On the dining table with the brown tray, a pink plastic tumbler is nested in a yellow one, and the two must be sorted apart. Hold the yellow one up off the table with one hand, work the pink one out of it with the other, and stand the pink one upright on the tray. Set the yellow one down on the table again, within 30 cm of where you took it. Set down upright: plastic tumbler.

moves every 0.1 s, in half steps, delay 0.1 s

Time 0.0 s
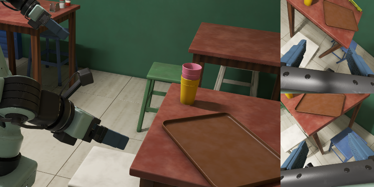C525 R493608421563557552568491427094e383565375 L445597552581559494514471405094e401558481

hold
L512504505
L528510512502500500500
L551518522503500497500
L570524532507498494500
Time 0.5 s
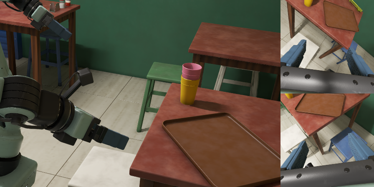C525 R493608421563557552568491427094e383565375 L448598553581559495514472405094e401558482

L587530540509498494500
L600534545509498494500
L607538547511498493500
L609538549512498491500
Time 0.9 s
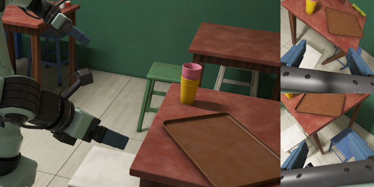C525 R493608421563557552568491427094e383565375 L465603561583556498513476404094e405557488

L609540549512498491500
L610540550512496491500
L610540550512496491500
L609540549514496490500
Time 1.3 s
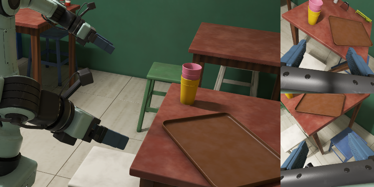C525 R493608421563557552568491427094e383565375 L486611570586551503514482402094e411557500

L609540547514498490500
L609540547514498490500
L609542547512498491500
L609544547512496491500
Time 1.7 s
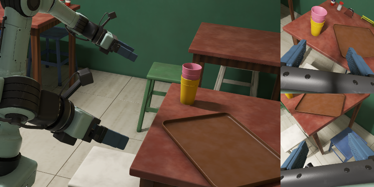C525 R493608421563557552568491427094e383565375 L506618578589545507513490401094e421559512

L607546547512496491500
L606548545512496491500
L601548538510498491500
L591546533511498493500
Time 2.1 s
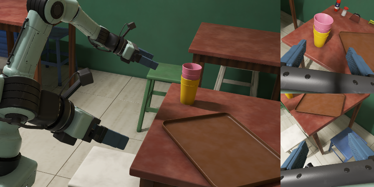C525 R493608421563557552568491427094e383565375 L526627587591540512515496401094e436566523

L573540527509498494500
L554534519
L534524512503498497500
hold
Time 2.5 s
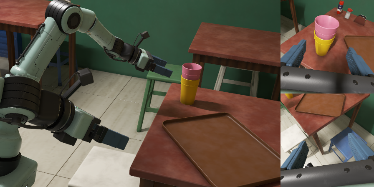C525 R493608421563557552568491427094e383565375 L540635591592536514516500401094e449575530

L504502501
hold
hold
L502502500
L509512504
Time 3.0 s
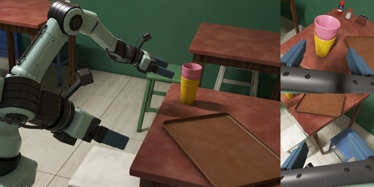C525 R493608421563557552568491427094e383565375 L540636591592536515516500401094e449575531

L519526510
L533542514
L542554518
L551560516
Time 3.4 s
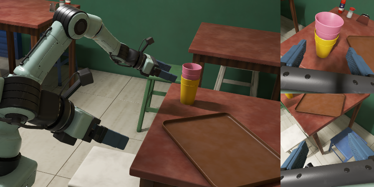C525 R493608421563557552568491427094e383565375 L544641593592536515516500401094e453578532

L555560515
L563556513
L565552512
L565544510
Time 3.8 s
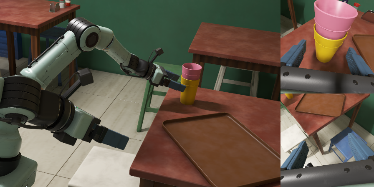C525 R493608421563557552568491427094e383565375 L555652596592536515516500401094e461589537

L556536508
L545526507
L530518505
L517508502
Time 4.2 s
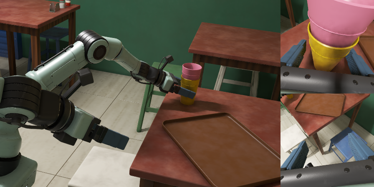C525 R493608421563557552568491427094e383565375 L565659597592536515516500401094e468599540

hold
hold
L500500500500500500460
L500500500500500500460
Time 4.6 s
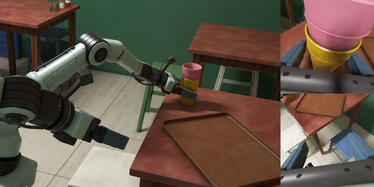C525 R493608421563557552568491427094e383565375 L567659597592536515516500401094e469602540

L500500500500500500464
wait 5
L500482500
L497462497500502500500
L493436481500510500500
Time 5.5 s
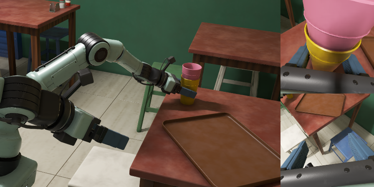C525 R493608421563557552568491427094e383565375 L567659597592536515516500401071e469601540

L488424460500518500500
L480424429500528500500
L471436404500536500500
L465456385500542500500
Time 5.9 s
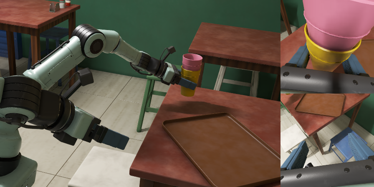C525 R493608421563557552568491427094e383565375 L565646591593536506506500400071e465593537

R500500502 L463472379500544500500
R507498511500498500500 L463486377500546500500
R512498522502494500500 L463492379498544500500
R520496536502490500500 L462496382498544500500
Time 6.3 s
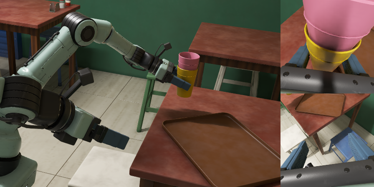C525 R494608422563557552568491427094e385565376 L557639567591536478476501403071e457581532

R526496545504488501500 L462496384500544500500
R531496556504486501500 L461496386500546500500
R535496563506482500500 L461498388500546500500
R539494571508478498500 L459498389498544500500
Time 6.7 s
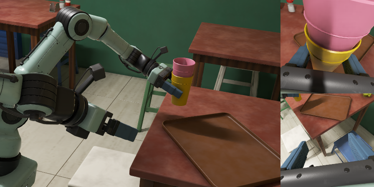C525 R498608429559557558573493432094e391564377 L550639548583536457453501411071e455578530

R540494575508476500500 L459500389498544500500
R541496578508476500500 L459498387500544500500
R541496580508474500500 L459498387500544500500
R541498578508474500500 L456498385500544500500
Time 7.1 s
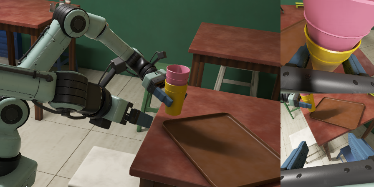C525 R506607445548553570583497445094e409563384 L542638525565536433428500430071e453575527

R538498577508476500500 L456500383500544500500
R535502574508478500500 L453498382500544500500
R532504568508480498500 L453500382500542500500
R527506559506482499500 L456498392500538500500
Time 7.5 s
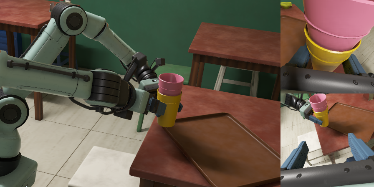C525 R513606458537550578590499457094e420565389 L534638506547536419414500450071e452574525

R521506550504486499500 L461500403498532500500
R516508539504490501500 L469498425498524500500
R512508530 L478500446500518500500
R506506517502496500500 L488500470
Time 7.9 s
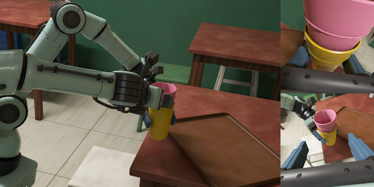C525 R517608468530548583594500467094e430568395 L527638487529536411405500469071e452573522

R502502508 L495500487
hold
hold
hold
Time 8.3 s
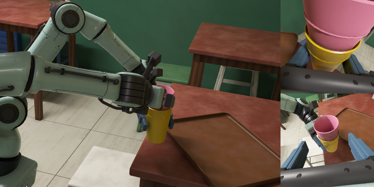C525 R518608470528547584595500468094e432569396 L525638483525536410404500473071e452572522

R506506517
R514512538
R520522563
R526526576
R527530580
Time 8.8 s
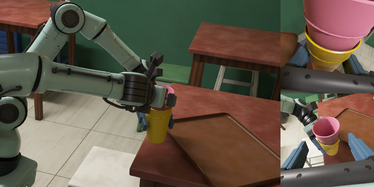C525 R520610476528547584595500468094e435571399 L525638483525536410404500473071e452572522

R525530574
R519526559
R515518542
R507510521
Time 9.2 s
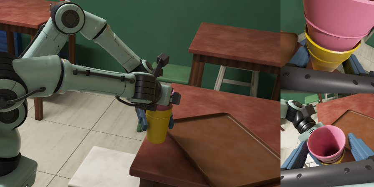C525 R525616490528547584595500468094e442575408 L525638483525536410404500473071e452572522

hold
hold
R500500500500500500460
R500500500500500500460
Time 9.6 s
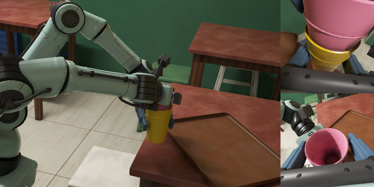C525 R526617493528547584595500468094e444577409 L525638483525536410404500473071e452572522

R500500500500500500461
hold
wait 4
R500494500 L500502500
R500486500 L500504500
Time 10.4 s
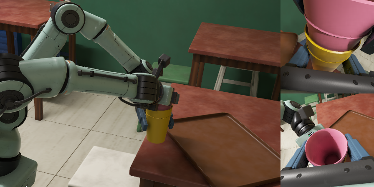C525 R526617493528547584595500468079e444576409 L525638483525536410404500473071e452572522

R500474500 L500506500
R500464500 L500508500
R500454500 L500506500
R500446500 L500506500
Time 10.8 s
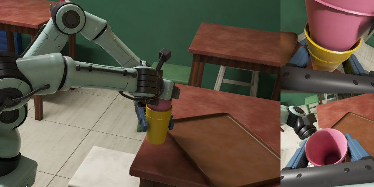C525 R526612493528547584595500468079e443576410 L525639483525536410404500473071e452573522

R500444500 L500506500
R500446500 L500508500
R500454500
R500462500 L500506502
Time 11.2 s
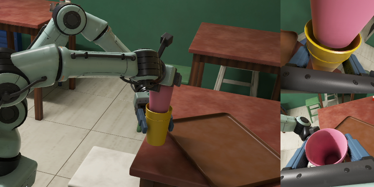C525 R526602493528547584595500468079e441575411 L525641483525536410404500473071e453573522

R502478500
hold
hold
hold
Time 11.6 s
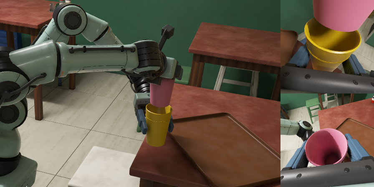C525 R526598493528547584595500468079e441574412 L525641484525536410404500473071e453573522

R518500497500506500500 L497500521
R538500496500512500500 L497500546500498500500
R563504494500520500500 L505502577500490500500
R574508491500528500500 L515504593498478500500
R582512489500536500500 L527504605498468500500
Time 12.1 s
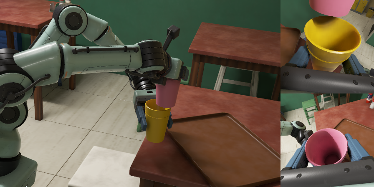C525 R532599492533547582593500462079e443576415 L525641491527536411404500471071e453574524

R584514489500540500500 L532506609500462500500
R584520489500542500500 L536504610500460500500
R581524488500542498500 L539504606500460500500
R577532487500542498500 L540506601500458500500
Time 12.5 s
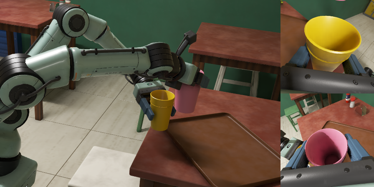C525 R549602490554548570579500439079e448582423 L532642513549536420415500448071e454576527

R573538486500542498500 L539506597500458500500
R569546487502542500500 L539506597500458500500
R565554488500542500500 L539504595502460500500
R561566487500542500500 L539504595502460500500
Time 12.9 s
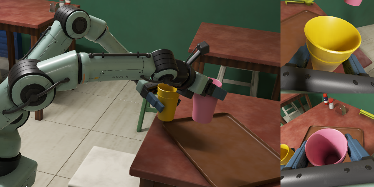C525 R563609487571547553560500420079e451588432 L539643532568536436431500427071e454578530

R557578488500538498500 L539504595500458500500
R549592490500526498500 L539504595500458500500
R540604494 L540504593500458500500
R528608495 L540506593500458500500
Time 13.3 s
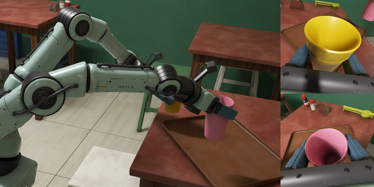C525 R572622485580547537543500410079e454596440 L546644547581536453450500413071e455580531

R518604497 L539506595500458500500
R508586500 L539506597500458500500
R504568501 L540504599502460500500
R502548500 L543504603502458500500
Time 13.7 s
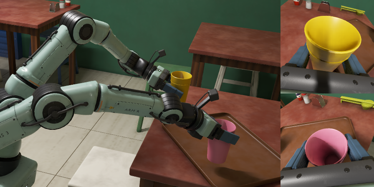C525 R576643485581547536541499409079e459605439 L554645568591536479478500403071e459584534

R500532500 L541506605502460500500
R500518498 L541506603500460498500
R500512498 L539504597500464498500
R500506500 L535504582500470500500
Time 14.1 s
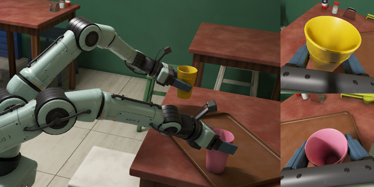C525 R576648485581547536541500409079e459606439 L561646585593536500500500400071e462589536

L526502563500478500500
L516502537
hold
L502500501502498500500
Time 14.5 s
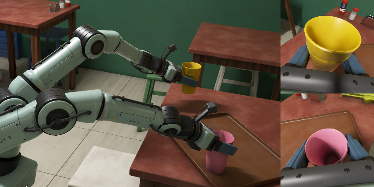C525 R576649484581547536541500409079e460606439 L566647597592536514515499401071e466596538

hold
hold
hold
R500504500500500502515 L500508500
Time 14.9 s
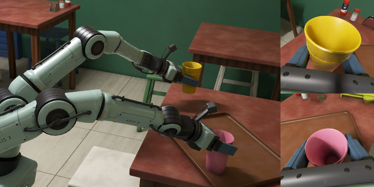C525 R576649484581547536541500409079e460606439 L567647597592535515516500401071e466596538

L500516500
R500500500500500500500 L500524500
R498496500 L500526500
R488492495 L498530500
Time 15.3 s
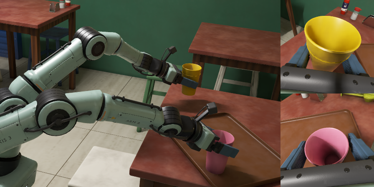C525 R576649484580547536541500409094e460606439 L567649597592536515516500401071e467597539

R477484489 L500532500
R460474481 L500528500
R446466475 L500524500
R432458468 L500522500
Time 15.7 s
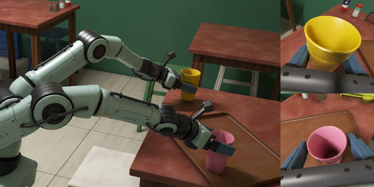C525 R572647483580547536541500409094e457599436 L567655598592536515516500401071e468599540

R423452466 L500522500
R421452466 L500516500
R427454465 L500512500
R439462470
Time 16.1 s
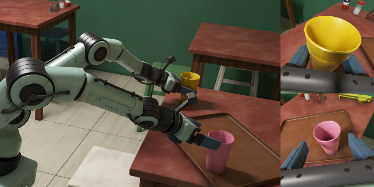C525 R559638477581547536541500409094e448583427 L567659598592536515516500401071e469601540

R455470476
R474482486
hold
hold
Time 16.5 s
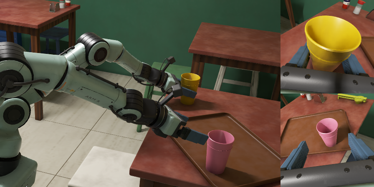C525 R549632472581547537541500409094e440574421 L567659598592535515516500401070e469602540

hold
hold
hold
L500502500498500500524
hold
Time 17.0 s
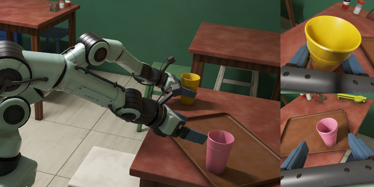C525 R549632472580547536541500409094e440574421 L567659598592535515516500401070e469602540

hold
hold
L492496500
L479490497
L461480493
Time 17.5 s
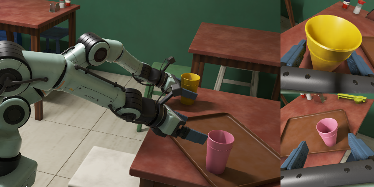C525 R549632472580547536541500409094e440574421 L566659597592536515516500401094e469602540

L446466491
L434454490500500506500
L423442489498500515500
L422436487496502524500
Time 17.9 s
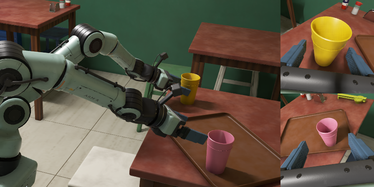C525 R549632472580547536541500409094e440574421 L557654596592536515516500401094e463592538

L426432486495502530500
L437438489495500530500
L450446492496500524500
L468462496498500515500
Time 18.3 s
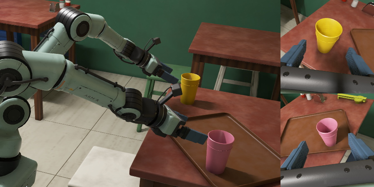C525 R549632472580547536541500409094e440574421 L544642594585551513516500401094e453579532

L483480498
hold
hold
hold
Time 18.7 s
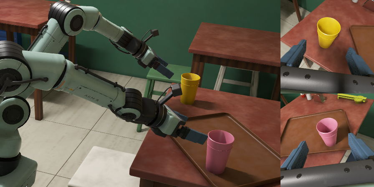C525 R549632472580547536541500409094e440574421 L539637593581557513516500401094e450575530

hold
hold
hold
hold
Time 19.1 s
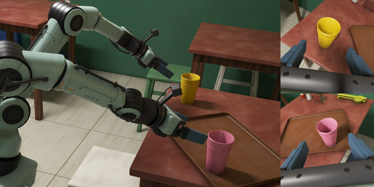C525 R549632472580547536541500409094e440574421 L539637593581557513516500401094e450575530

hold
hold
hold
hold
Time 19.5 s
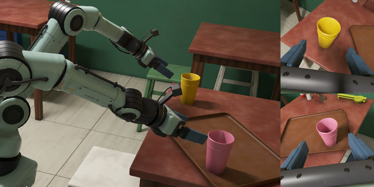C525 R549632472580547536541500409094e440574421 L539637593581557513516500401094e450575530

done
